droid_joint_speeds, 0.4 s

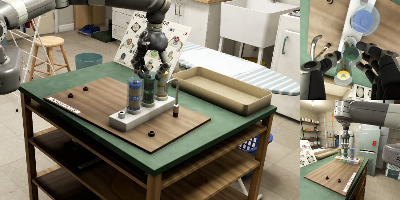R joints -58 82 -90 91 45 112 147, 639 127 190, -3 1 -100, -80 60 3, 52, tips 0 -34 175, 30 24 176, 0 41 178, -30 28 177. Torso joints 880. Base. Camera 281 -1326 754, 22 88 -41, 97 -22 5

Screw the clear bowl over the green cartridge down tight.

[0.00, 0.00, 0.00, 0.00, 0.00, 0.00, 0.00, 0.62, 0.000, -0.051, 0.012, 0.000, 0.007, 0.000, 0.000, 0.058, 0.010, 0.000, 0.025, 0.005, 0.000, 0.000, 0.000, 0.000]
